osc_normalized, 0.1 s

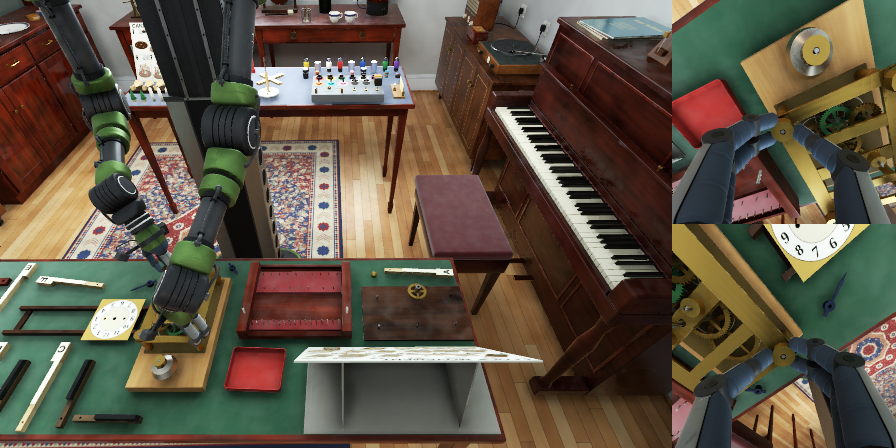R 390 -55 905, 0 -1 -100, -57 -82 1, 16, tips 0 -19 145, 12 14 146, -12 13 146. L 581 67 906, 0 1 -100, -53 -85 -1, 15, tips 0 17 145, 12 -15 146, -12 -15 146. Base. Camera 980 401 1655, -71 0 -71, 1 100 -1

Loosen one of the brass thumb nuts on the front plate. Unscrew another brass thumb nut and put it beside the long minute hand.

[-0.002, 0.000, -0.001, -0.002, 0.003, 0.315, 0.98, 0.000, 0.000, 0.000, 0.000, 0.000, 0.000, 0.000, 0.000, 0.000, 0.003, 0.000, -0.001, -0.001, -0.002, 0.329, 0.99, 0.000, -0.008, -0.003, 0.000, 0.000, 0.000, 0.000, 0.000, 0.000, 0.000, 0.000, 0.000]
